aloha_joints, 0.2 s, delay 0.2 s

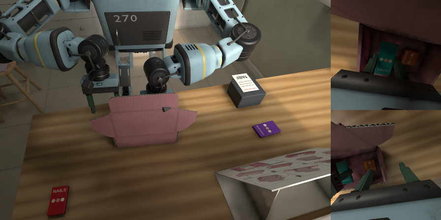R joints 100 37 -82 119 62 -92 79, 473 -134 142, 28 0 -96, 1 -100 0, 73. L joints 102 20 -93 99 71 -84 81, 477 45 76, 9 1 -100, 1 -100 -1, 44. Torso joints 415. Base. Camera 944 2 683, -63 10 -77, 12 99 3
[1.788, 0.355, -1.630, 1.725, 1.241, -1.458, 1.412, 0.40, 1.743, 0.652, -1.430, 2.079, 1.085, -1.602, 1.373, 0.66, 0.415, 0.000, 0.000, 0.000]

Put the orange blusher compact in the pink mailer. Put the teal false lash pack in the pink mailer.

[1.702, 0.335, -1.684, 1.653, 1.144, -1.372, 1.399, 0.54, 1.748, 0.925, -1.407, 2.115, 1.084, -1.472, 1.168, 0.66, 0.415, 0.000, 0.000, 0.000]
